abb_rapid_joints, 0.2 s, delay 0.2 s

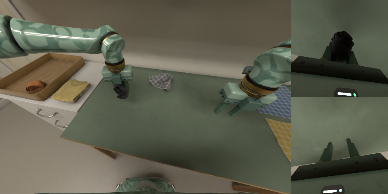R joints 106 74 -85 133 -123 117 31, 388 -302 933, -1 1 -100, -21 -98 0, 42. L joints 121 27 -109 99 -102 92 -137, 515 108 920, -1 -1 -100, 6 -100 1, 35. Torso joints 224. Base. Head 0 50. Camera 194 -1 1253, 64 0 -77, 0 -100 0
T_ROB_R: MoveAbsJ [106.4,73.9,-84.7,132.7,-122.7,117.5,31.5], vmax, fine, tool0;
T_ROB_R: g_MoveTo 41.8;
T_ROB_L: MoveAbsJ [121.5,27.3,-109.2,98.8,-102.1,92.2,-137.0], vmax, fine, tool0;
T_ROB_L: g_MoveTo 35.2;
Set_torso [224.5];
Set_base [0.0,0.0,0.0];
Set_head [0.0,50.1];

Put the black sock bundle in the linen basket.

T_ROB_L: g_MoveTo 35.1;
Set_base [1.9,16.7,0.1];
